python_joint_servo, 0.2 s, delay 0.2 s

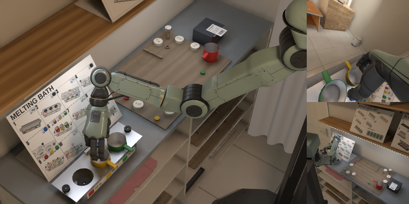R joints 5 42 68 38 -104 -75, 708 69 118, -1 -1 -100, 14 99 -1, 85, tips 20 4 149, 30 108 150, 8 108 150, -13 49 80. Torso joints 704. Base. Camera 479 1081 1422, 3 -69 -72, -100 -4 0
arm.servo_j([0.087, 0.726, 1.189, 0.661, -1.815, -1.314])
arm.gripper.move(0.085)
arm.move_thumb(0.020, 0.004, 0.149)
arm.move_index(0.030, 0.108, 0.150)
arm.move_middle(0.008, 0.108, 0.150)
arm.move_ring(-0.013, 0.049, 0.080)
torso.move(0.704)
base.move(0.000, 0.000, 0.000)

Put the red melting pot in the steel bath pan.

arm.servo_j([0.228, 0.559, 1.504, 0.668, -1.884, -1.151])
arm.gripper.move(0.084)
arm.move_middle(0.008, 0.109, 0.150)
